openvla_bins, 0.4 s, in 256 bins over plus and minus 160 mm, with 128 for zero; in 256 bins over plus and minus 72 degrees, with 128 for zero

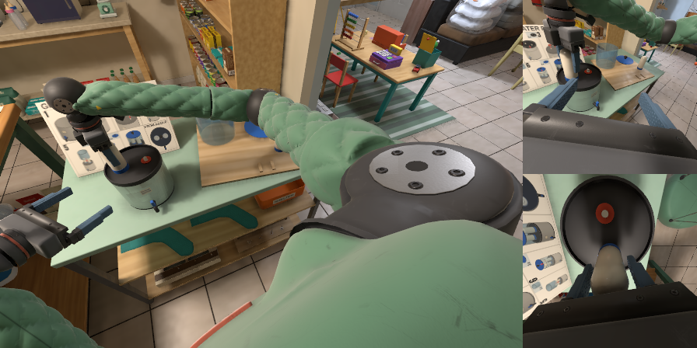R -472 -58 702, -1 63 78, 60 62 -50, 60. L -403 65 509, 34 -51 79, 92 34 -18, 110. Base. Camera 732, 1 -63 -78

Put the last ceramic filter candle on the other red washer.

129 118 116 128 128 128 140 128 128 128 128 128 128 255 128 128 128
